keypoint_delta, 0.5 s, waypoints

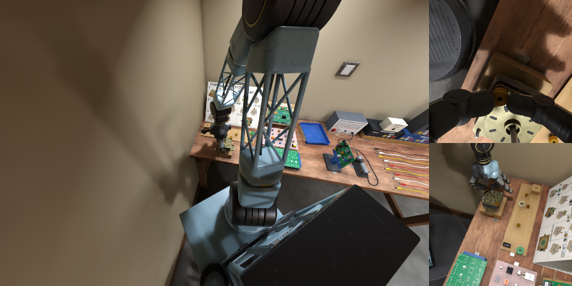R 28 715 538, 0 100 0, -20 0 98, 12, tips 0 -19 158, 30 102 174, 0 16 161, -30 105 172. Base. Camera 835, 0 80 60, 100 0 0

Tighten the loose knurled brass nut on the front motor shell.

R500500500501501496499501504t500499500i500499501m500501500r500502499 B500500500
